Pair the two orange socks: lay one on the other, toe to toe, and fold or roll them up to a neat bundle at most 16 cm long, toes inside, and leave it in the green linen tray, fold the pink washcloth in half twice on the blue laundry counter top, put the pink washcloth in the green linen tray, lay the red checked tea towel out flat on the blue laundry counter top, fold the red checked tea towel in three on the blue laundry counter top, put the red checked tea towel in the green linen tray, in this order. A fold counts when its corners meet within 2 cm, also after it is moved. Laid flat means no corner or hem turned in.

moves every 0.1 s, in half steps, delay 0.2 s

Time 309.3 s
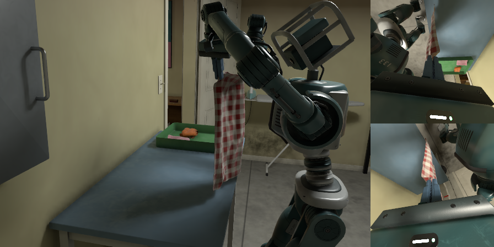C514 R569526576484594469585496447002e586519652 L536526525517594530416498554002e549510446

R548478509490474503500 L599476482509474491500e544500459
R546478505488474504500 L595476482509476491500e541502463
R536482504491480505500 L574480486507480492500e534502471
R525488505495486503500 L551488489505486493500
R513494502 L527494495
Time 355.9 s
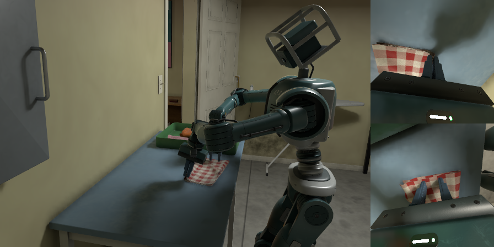C514 R543636616500600500594500466030e580568679 L508632559478597508409476533004e530565481

R506500499500500500490
R506502499500500500496
R505502497
R505500497
hold
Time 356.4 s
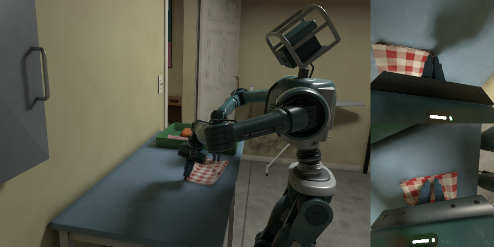C514 R545636615500600500594500466011e581568680 L508632559478597508409476533004e530565481

hold
hold
R494480501499500498500
R479460504498500496508
R446468508495500487500
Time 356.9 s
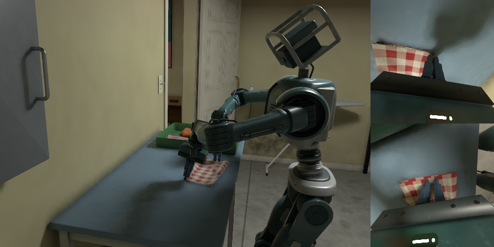C514 R545635615500600500594500466011e581568680 L508632559478597508409476533004e530565481

R415486510492500475510
R407500508490500472500
R420512506492500475500
R451526505495500487500
R481534503498500496500
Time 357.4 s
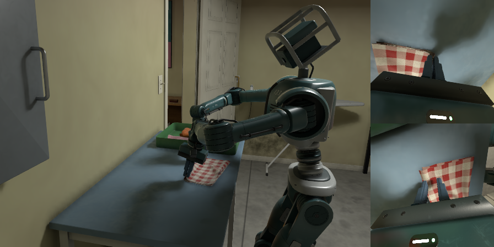C514 R527630617519598493592480467023e573566673 L508632559478597508409476533004e530565481

R504524500
R513508495
R515502494
R515498494
R514494497
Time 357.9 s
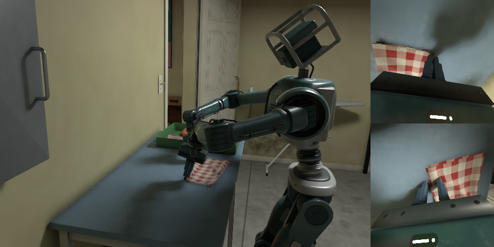C514 R525635616523597491591476467023e569569668 L508632559478597508409476533004e530565481

R513492495
R513492495
R512492496
R513494495
R513496495
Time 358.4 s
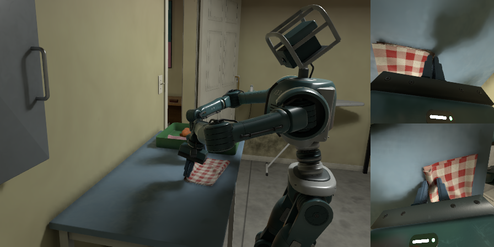C514 R528634615522597492591476467023e571569670 L508632559478597508409476533004e530565481

hold
R502500499
hold
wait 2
R502502499501500502500
R502504499503500505500
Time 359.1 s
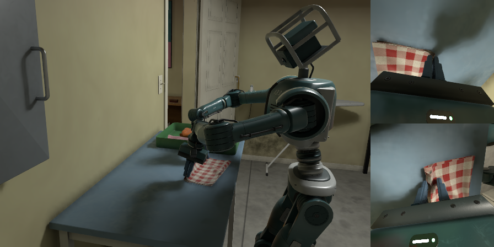C514 R530633614522597492591476467023e571568671 L508632559478597508409476533004e530565481

R504504498504500507500
R504502498502500508500
R502502499501500506500
R503504501503500505500
R502506499504500507500
